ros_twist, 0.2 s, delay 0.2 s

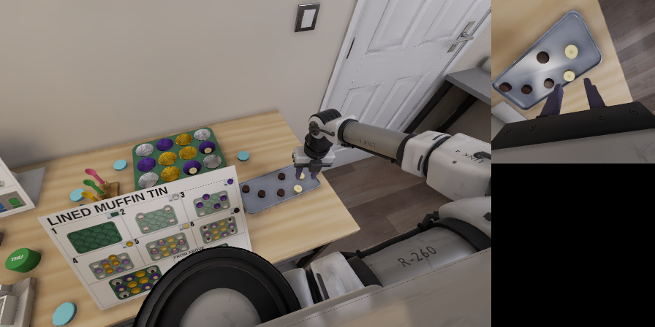R 570 -324 93, -1 0 -100, -26 -96 1, 41. Base. Head -16 52. Camera 242 -20 668, 59 -17 -79, -28 -96 0

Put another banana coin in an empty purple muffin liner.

twist: {linear: {x: 0.000, y: 0.000, z: 0.000}, angular: {x: 0.00, y: 0.00, z: 0.00}}
gripper: {position: 0.041}
cmd_vel: {linear: {x: -0.003, y: 0.006}, angular: {z: 0.00}}
head: {pan: 0.00, tilt: 0.00}
